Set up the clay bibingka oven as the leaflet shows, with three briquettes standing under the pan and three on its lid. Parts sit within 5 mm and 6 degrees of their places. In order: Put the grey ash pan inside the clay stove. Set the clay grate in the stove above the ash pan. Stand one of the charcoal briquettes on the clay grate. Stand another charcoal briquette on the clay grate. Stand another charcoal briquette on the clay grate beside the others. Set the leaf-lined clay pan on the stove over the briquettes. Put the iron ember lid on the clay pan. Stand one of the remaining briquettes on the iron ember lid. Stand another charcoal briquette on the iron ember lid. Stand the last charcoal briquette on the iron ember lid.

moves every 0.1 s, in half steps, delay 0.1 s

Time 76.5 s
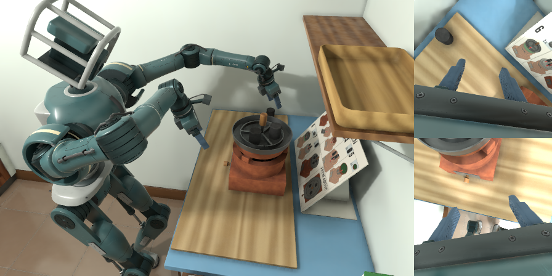C538 R494655448541590511524501403090e454594370 L574676538539591514535500406063e480624551

L516556593504492493500
L514556592504492493500
L514554587504492493500
L512548575503494495500
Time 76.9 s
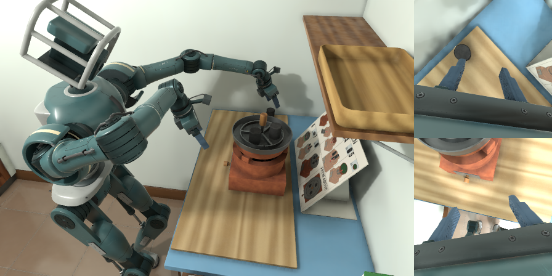C538 R494655448541590511524501403090e454594370 L577686555542589518539500408063e479630552

L509536555503496495500
L505522532502496496500
L502508513
L501502503
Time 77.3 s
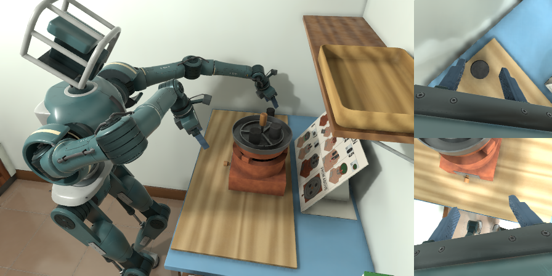C538 R494655448541590511524501403090e454594370 L579695568545587521543500410063e480636550

hold
hold
L499518497
L499536497
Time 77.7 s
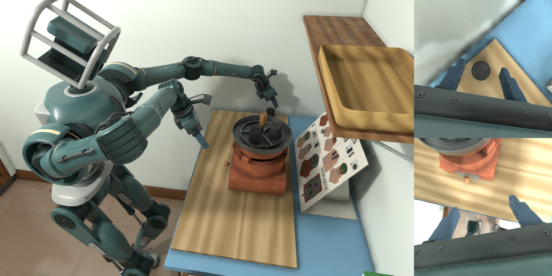C538 R494655448541590511524501403090e454594370 L579696568545587521543500410063e480636550

L501542498
L500536500500500500460
L500528500500500500460
L500520500500500500460
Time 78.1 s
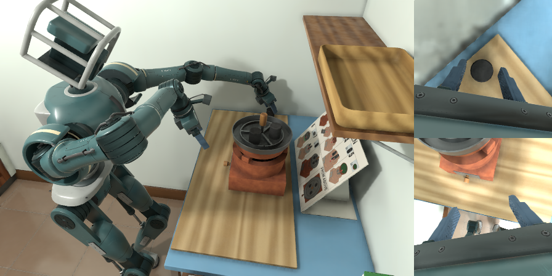C538 R494655448541590511524501403090e454594370 L579704568544587521543500410049e481641548

L500510500500500500460
L500504500500500500460
hold
hold
L500480496500502500500
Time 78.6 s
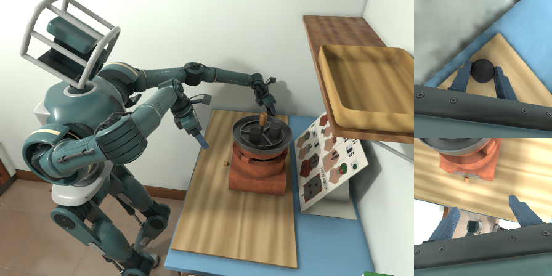C538 R494655448541590511524501403090e454594370 L579705568545587521543500410041e482641547

L498454487500506500500
L493428467500516500500
Re500500500 L485418444500524500500e472440546
L480414428500528500500
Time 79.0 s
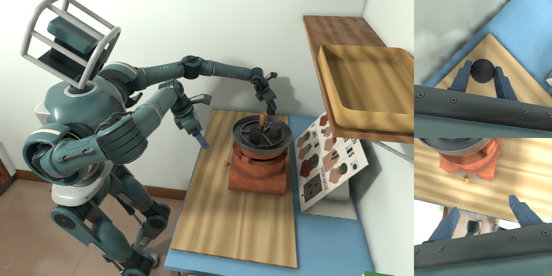C538 R494655448541590511524501403090e454594370 L578692561547587517533500406041e477632555

L475418420499530502500
L474422418499530502500
L473424417500530500500
L472426414500530500500
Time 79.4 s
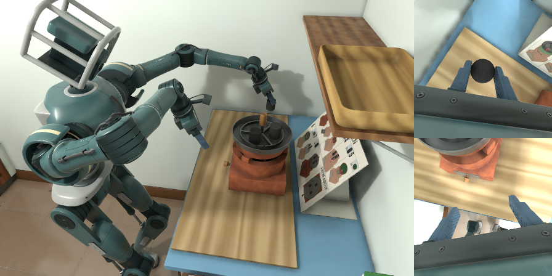C538 R494655448541590511524501403090e454594370 L573677546549587508515500401041e473625560

L469428410497530501500
L468432408497530501500
L467434407500530500500
L465438406500530500500
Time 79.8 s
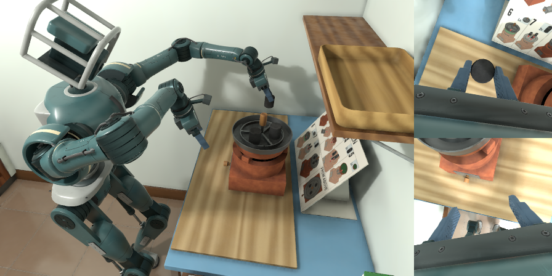C538 R494655448541590511524501403090e454594370 L565660525550587495490500400041e471618562

L463442405500530500500e502470488
L462448402500530500500
L461454399500530500500
L459462396499530502500
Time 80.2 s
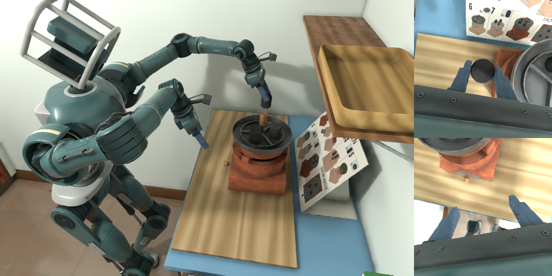C538 R494655448541590511524501403090e454594370 L557649504548587485469500405041e472613559

L457470395499528502500
L456480396500528500500
L457490404500528500500e514484471
L465500422500522500500
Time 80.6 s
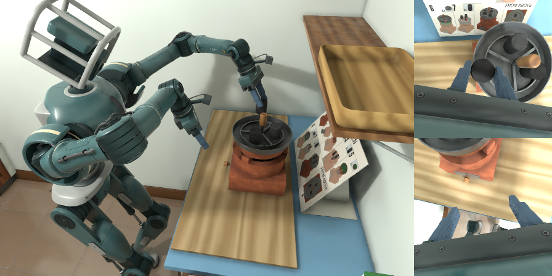C538 R494655448541590511524501403090e454594370 L547644483543587475449501414041e475610552

L475504445500514500500
L487504470500508500500
hold
hold
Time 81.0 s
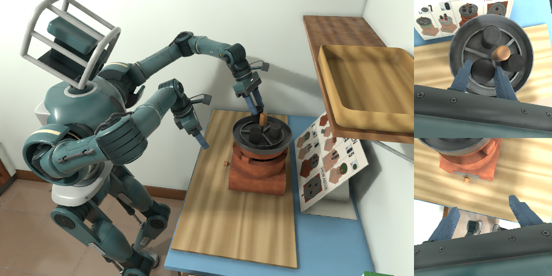C538 R494655448541590511524501403090e454594370 L544645475541587473443501418041e476609550

hold
hold
hold
L501500503
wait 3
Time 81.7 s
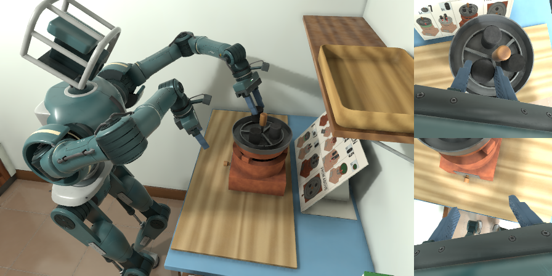C538 R494655448541590511524501403090e454594370 L544645475541587473443501418041e476609550

L498518499497500501500
L498536499
L499540502
L500534500
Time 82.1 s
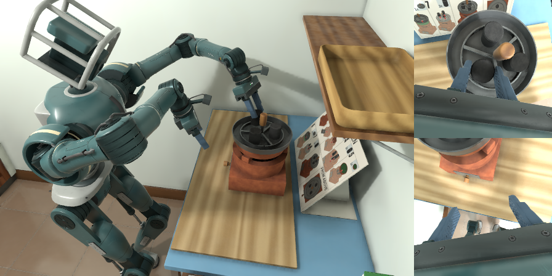C538 R494655448541590511524501403090e454594370 L544650475541587472444499417041e476611551

L498526499
L498518499
L500508500
hold
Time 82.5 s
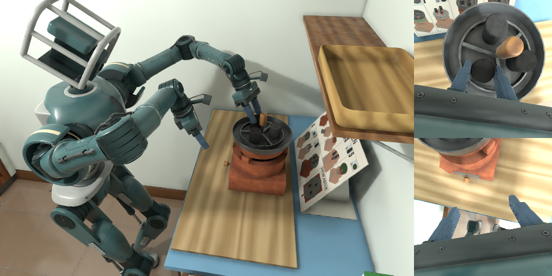C538 R494655448541590511524501403090e454594370 L543655475541587472443499418041e477613552

hold
hold
L500502500500500500510
L500502500500500500509
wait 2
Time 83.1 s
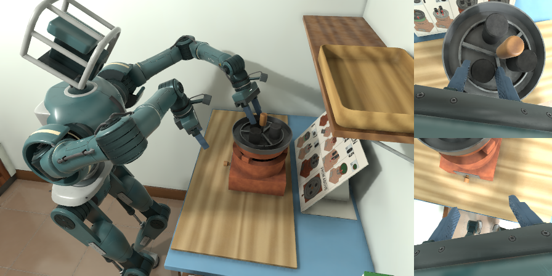C538 R494655448541590511524501403090e454594370 L543655475541587472444500417050e477613552

L500496500
L500476500
L496452500
L473436504500496500500
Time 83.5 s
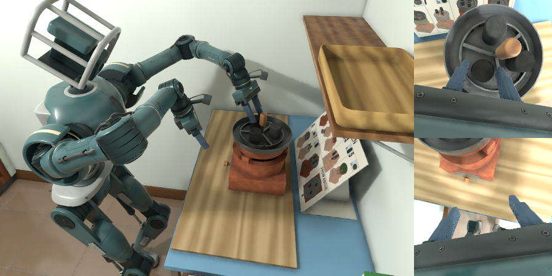C538 R494655448541590511524501403090e454594370 L543650475541587472444500417050e476612551

L445432509500492500540e473464520
L422436514500488500500
L410444515500486500500
L403452515500486500500
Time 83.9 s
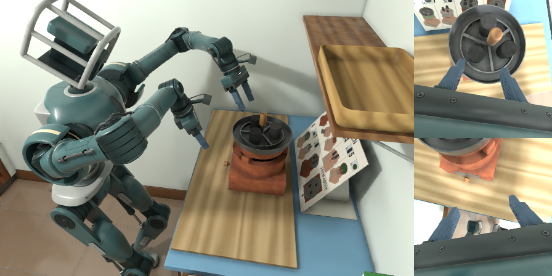C538 R494655448541590511524501403090e454594370 L528637478543587475450500413073e470605557

L401458514500486500500
L400468516500486500500e462480527
L406476515501488503500e464480524
L423488512501490503500e473486517
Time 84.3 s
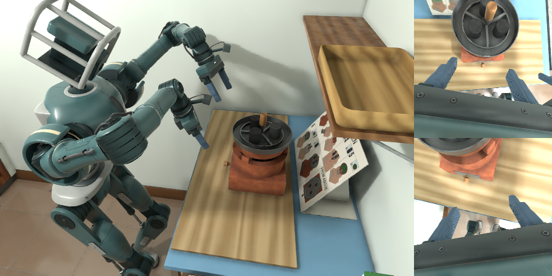C538 R494655448541590511524501403090e454594370 L510630481546586479458500409090e464602562

L445498509
L470502504
L491500500500498500500
hold
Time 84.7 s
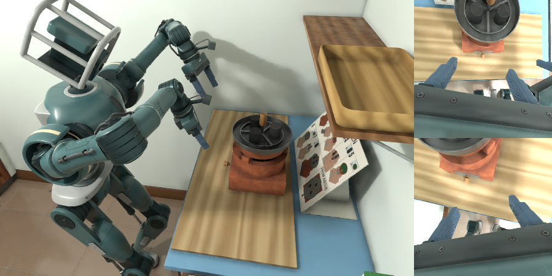C538 R494655448541590511524501403090e454594370 L500629483547586481462500407090e459600565

hold
hold
hold
hold
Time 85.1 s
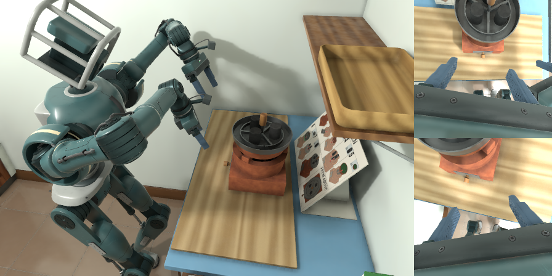C538 R494655448541590511524501403090e454594370 L500629483547586481462501407090e459600564

hold
hold
hold
hold
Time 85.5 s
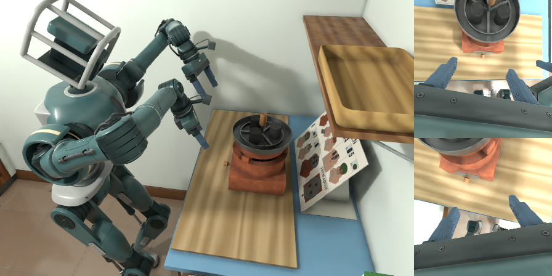C538 R494655448541590511524501403090e454594370 L500629483547586481462501407090e459600564

done
